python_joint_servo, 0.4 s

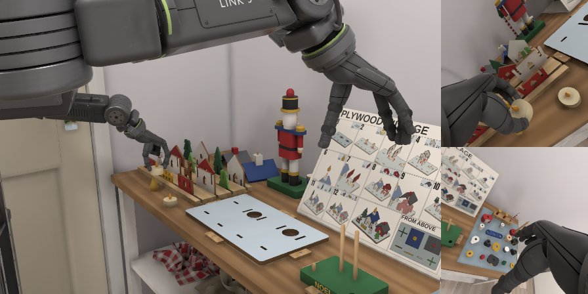R joints 66 84 -61 110 72 -63 29, 500 -400 1117, 0 0 -100, 100 0 0, 81, tips 13 -10 103, 18 89 104, 3 90 105, -11 90 102, -24 88 86. L joints -49 35 19 129 15 -52 38, 283 388 857, 0 0 -100, -94 -35 0, 31, tips 13 -17 104, 20 -59 105, 5 -60 105, -9 -35 47, -18 -35 43. Torso joints 816. Base. Camera 203 -954 1280, 19 94 -27, 98 -21 -4
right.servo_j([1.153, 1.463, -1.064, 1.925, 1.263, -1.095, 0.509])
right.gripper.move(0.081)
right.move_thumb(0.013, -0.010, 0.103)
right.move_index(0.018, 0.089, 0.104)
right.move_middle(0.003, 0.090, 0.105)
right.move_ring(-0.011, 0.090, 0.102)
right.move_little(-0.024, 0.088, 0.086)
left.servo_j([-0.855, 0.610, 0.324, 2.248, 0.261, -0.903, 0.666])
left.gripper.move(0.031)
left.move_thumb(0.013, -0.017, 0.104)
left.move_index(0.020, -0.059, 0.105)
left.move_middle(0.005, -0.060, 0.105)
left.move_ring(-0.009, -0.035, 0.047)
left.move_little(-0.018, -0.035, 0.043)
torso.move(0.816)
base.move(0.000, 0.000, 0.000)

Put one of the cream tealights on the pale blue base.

left.servo_j([-0.866, 0.616, 0.343, 2.272, 0.278, -0.924, 0.670])
left.gripper.move(0.016)
left.move_thumb(0.014, -0.032, 0.101)
left.move_index(0.019, -0.053, 0.103)
left.move_middle(0.005, -0.052, 0.102)
left.move_little(-0.018, -0.036, 0.043)
